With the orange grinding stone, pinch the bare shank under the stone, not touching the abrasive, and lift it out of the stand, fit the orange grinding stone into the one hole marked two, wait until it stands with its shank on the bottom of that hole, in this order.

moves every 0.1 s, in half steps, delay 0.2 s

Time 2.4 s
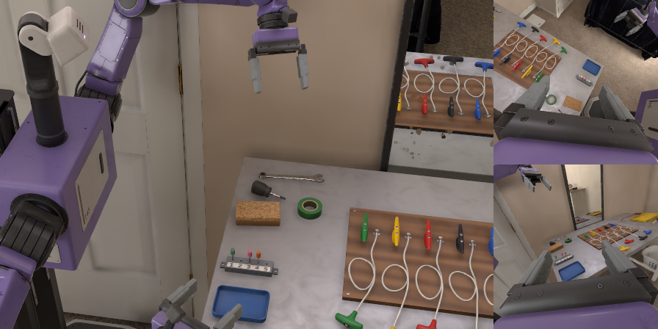C540 R488784497557507582582501442094e377803465 L520744609513573433402498479094e437723675

hold
L498514496500502500500
L495538491502504500500
L492572483502508500500
L489602475504512500483
L486622467504516500500
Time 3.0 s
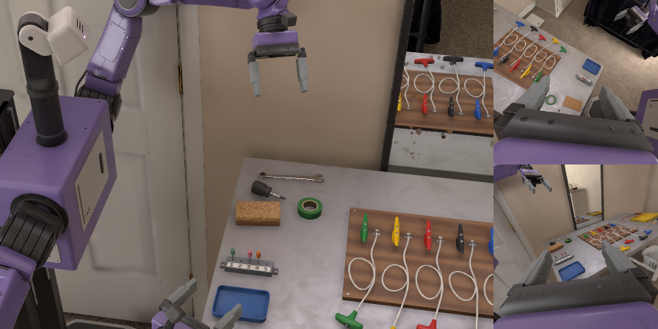C540 R488784497557507582582501442094e377803465 L520749608511574433402498481094e437723675

L484632464504516500483
L483634460504516500500
L483634460506516497482
L483632458506518497500
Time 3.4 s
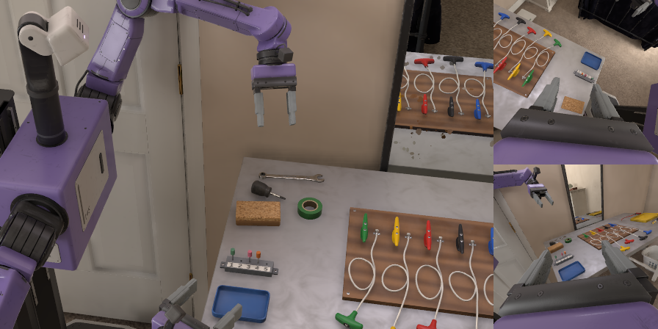C540 R488784497558507581582501442094e377803465 L518770602506575434401498489060e439724675

L483632456506518499483
L485630453504516500500
L484630451504516500484
L484628449504516498500
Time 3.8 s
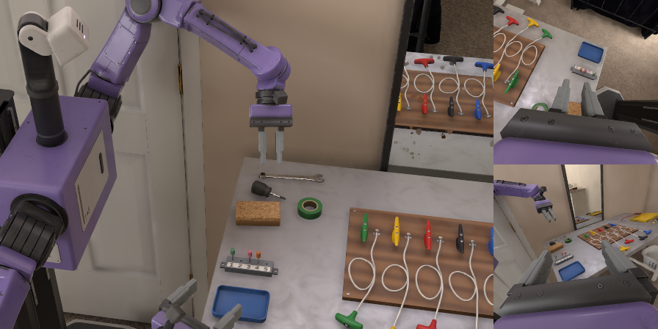C540 R488784497558507581582501442094e377803465 L515792595500577436400499499025e446727672

L484630447506516499500
L484622447506516497500
L486610451504514500500
L489590459502512498500
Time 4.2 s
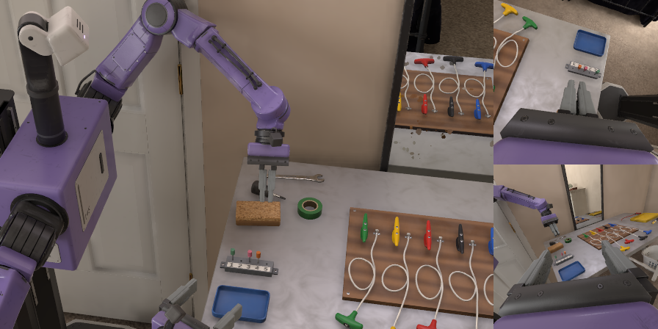C540 R488784497558507581582501442094e377803465 L512813586494579439400500509008e456733666

L490570469502510500500
L494548479
L496530486
hold
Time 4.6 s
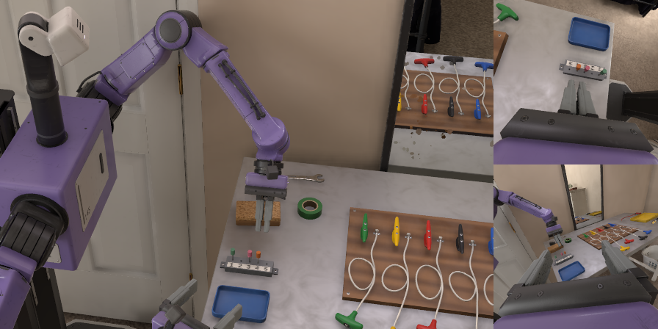C540 R488784497558507581582501442094e377803465 L511826580491580440401500515008e462738660

L500506496
hold
hold
hold
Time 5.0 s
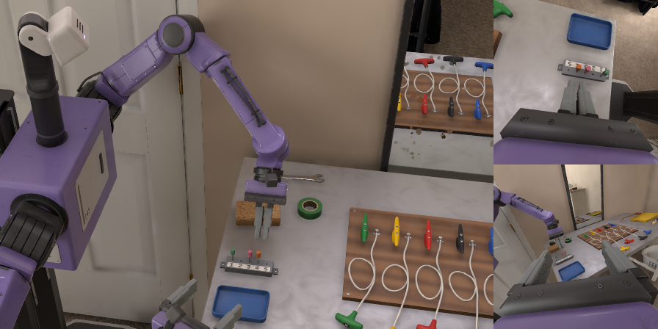C540 R488784497558507581582501442094e377803465 L511828579491580440401500515008e463739659

L499512492500502500500
L496526484
L495540472
L494544466e522526479
L494538464
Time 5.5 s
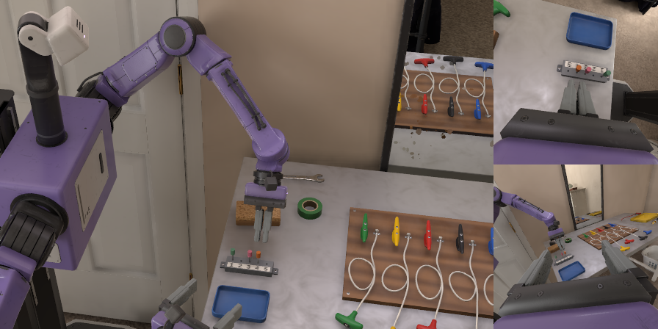C540 R488784497558507581582501442094e377803465 L510831577490580441401500516008e465741658

L495530470
L496518478
L497510488
L499504494
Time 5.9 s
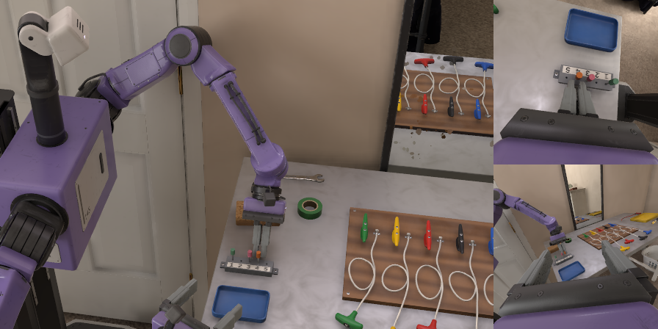C540 R488784497558507581582501442094e377803465 L509837572490580441401500516008e467744654

hold
hold
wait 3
L500500500500500500492
hold
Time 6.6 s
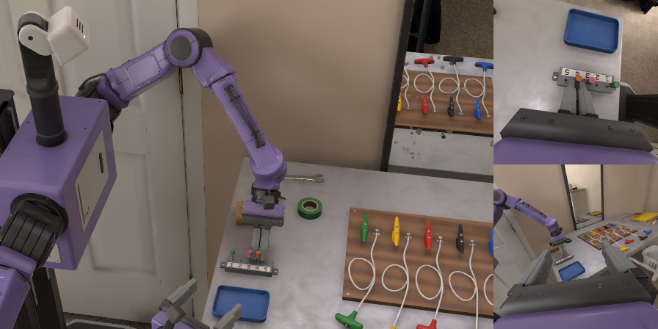C540 R488784497558507581582501442094e377803465 L509837571490580441401500516008e468745654

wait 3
L500496500
L500492500
L500486500
L500478500
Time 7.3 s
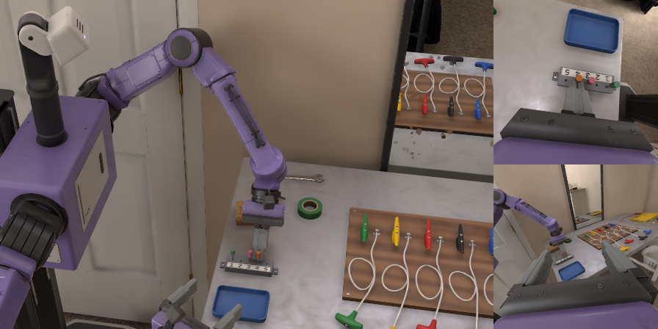C540 R488784497558507581582501442094e377803465 L509837571490580441401500516002e467744654

L500464500
L500450500
L500442500
L498442500
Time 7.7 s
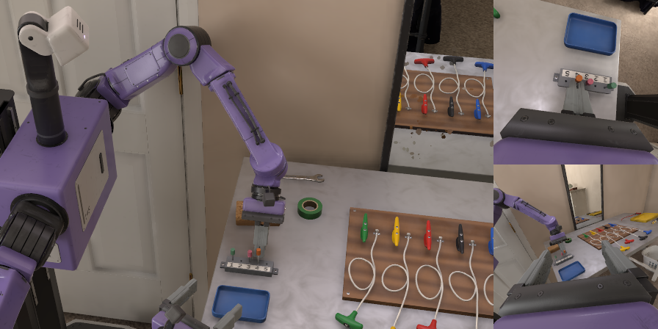C540 R488784497558507581582501442094e377803465 L509833571490580441401500516002e465742654

L490450501
L480462504
L462478506
L453490507
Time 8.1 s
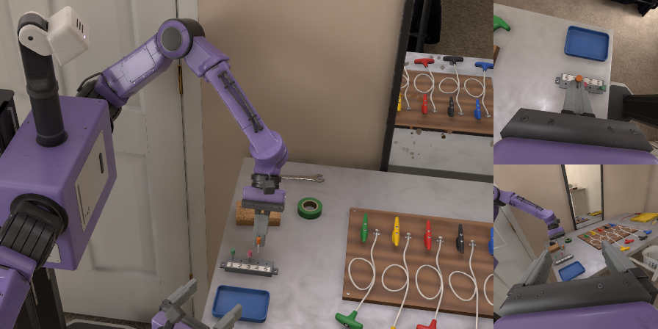C540 R488784497558507582582501442094e377803465 L509824571490580441401500516002e462737655

L453506507
L460520507
L474538505
L488550503
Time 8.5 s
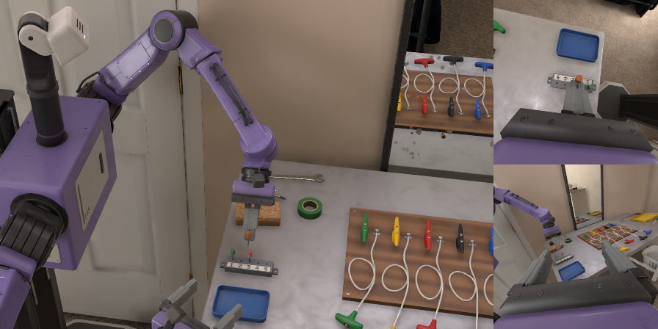C540 R488784497557507582582501442094e377803465 L502823573491580441401500516002e458734658

L496554502
L500548500
L500534500
L500520500
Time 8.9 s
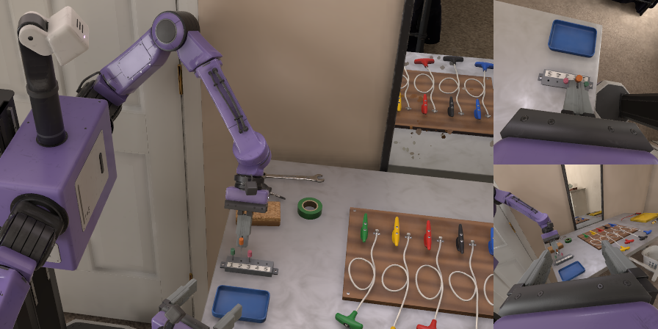C540 R488784497558507581582501442094e377803465 L499830573490580441401500516002e461737657

hold
L500504502
hold
hold
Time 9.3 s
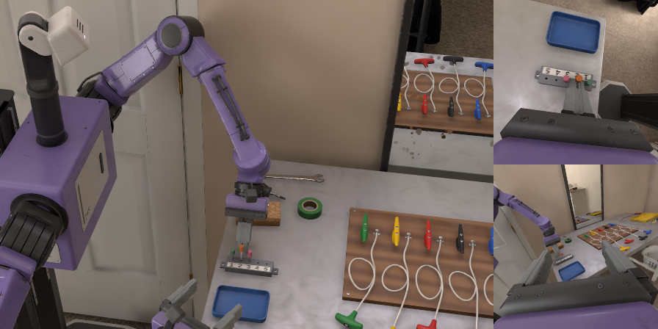C540 R488784497558507581582501442094e377803465 L499834573490580441401500516002e463738657

L500500500
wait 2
L500502500
L500504500
L500506500
L500506500
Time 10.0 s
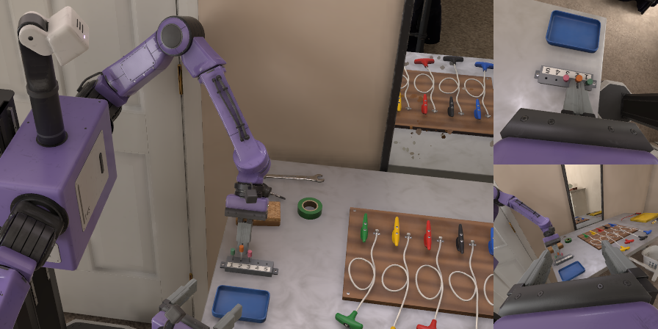C540 R488784497558507581582501442094e377803465 L499834573490580441401500516002e463739657

L498506500
L498508500
L498510500
L500512500
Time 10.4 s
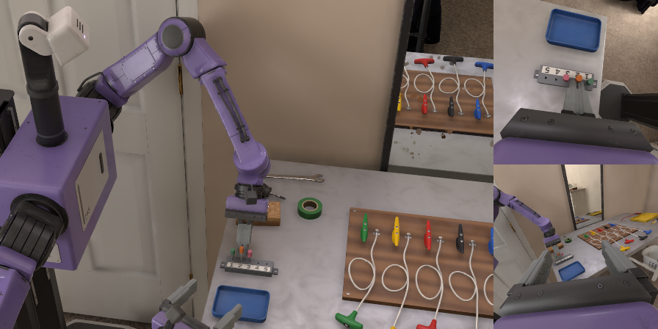C540 R488784497558507581582501442094e377803465 L499835573490580441401500516002e463739657

L500510500
L500508500
hold
hold
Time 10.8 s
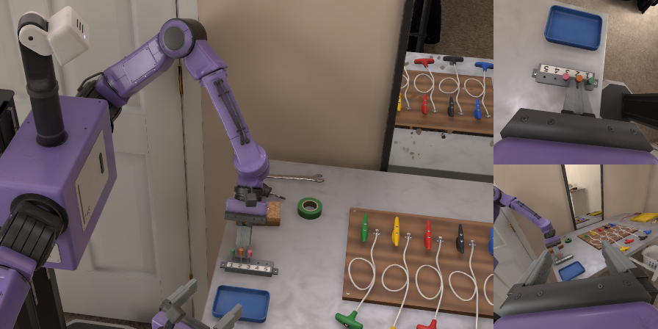C540 R488784497558507581582501442094e377803465 L499837573490580441401500516002e464740657

hold
L500500500500500500514
L500500500500500500506
hold
L502502500
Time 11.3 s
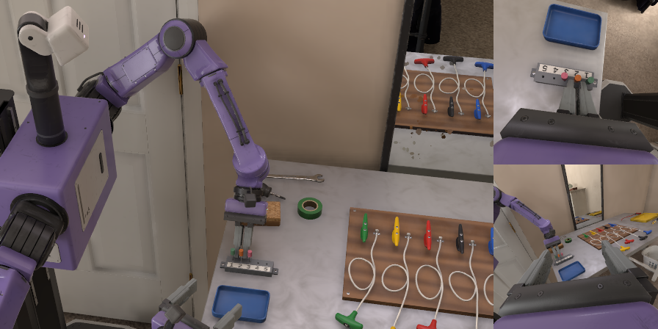C540 R488784497558507581582501442094e377803465 L499837573490580440401500516005e464740657

hold
L501498506
L502494514
L503484526
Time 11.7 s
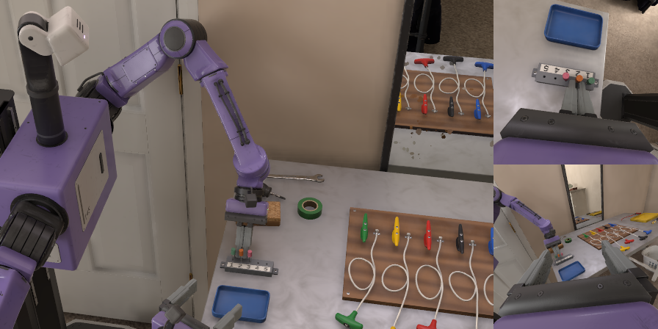C540 R488784497558507581582501442094e377803465 L499837573490580441401500516005e464740657

L506468538
L507444547
L508424551500500500515
L508410549
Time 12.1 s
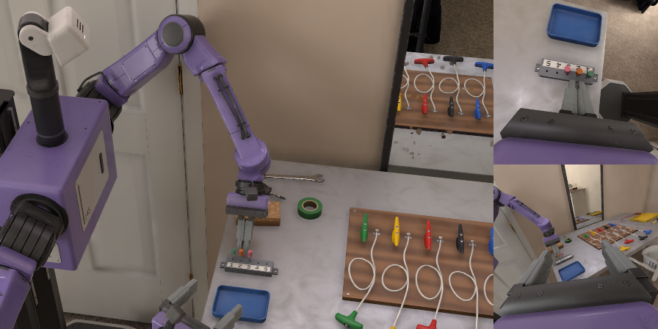C540 R488784497558507582582501442094e377803465 L500833578490580440401500516005e462738661

L507406543500500500510
L504416534
L503434524e468480524
L502460514e483490514
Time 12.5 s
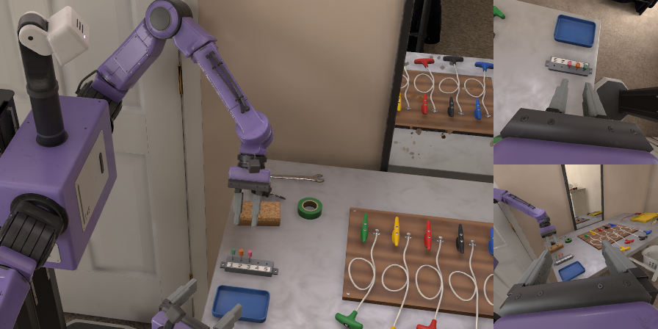C540 R488784497557507582582501442094e377803465 L501818586491580440401500516030e454731667

Le493498509
hold
hold
hold
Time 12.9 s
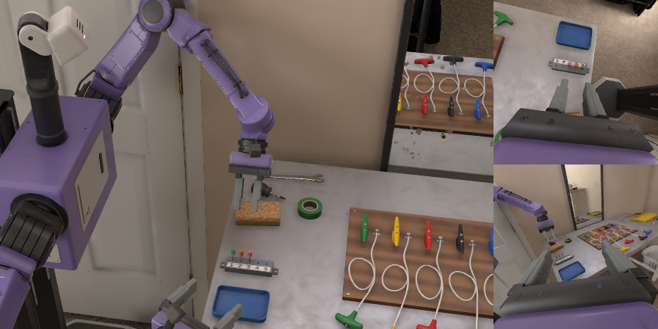C540 R488784497558507581582501442094e377803465 L502813588490580440401500516030e451730669

hold
hold
hold
hold
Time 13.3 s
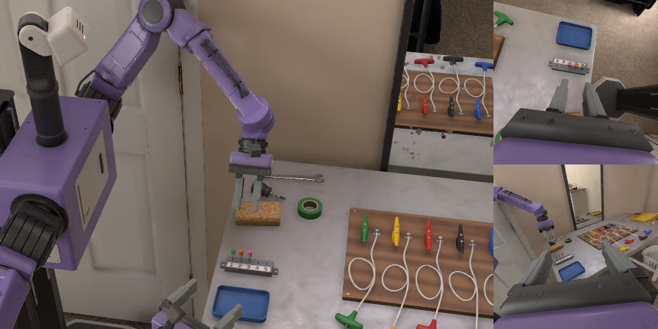C540 R488784497558507581582501442094e377803465 L502813587490580440401500516030e451730669

hold
hold
hold
hold
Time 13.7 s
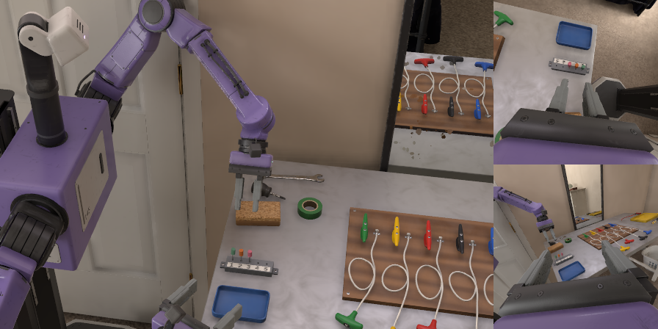C540 R488784497558507581582501442094e377803465 L502813587490580440401500516030e451730669

hold
hold
hold
hold
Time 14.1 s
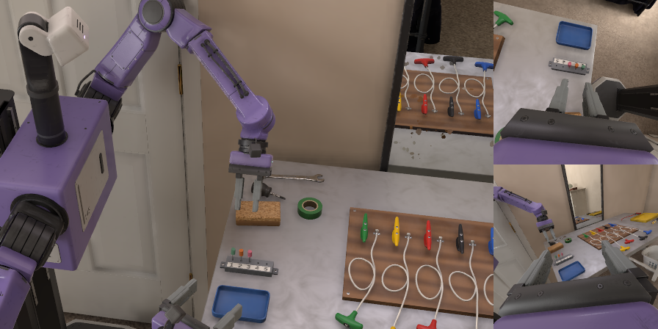C540 R488784497558507581582501442094e377803465 L502813587490580440401500516030e451730669

hold
hold
hold
hold
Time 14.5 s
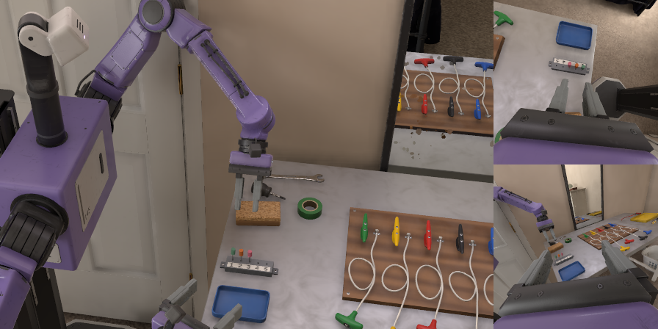C540 R488784497558507581582501442094e377803465 L502813587490580440401500516030e451730669

done
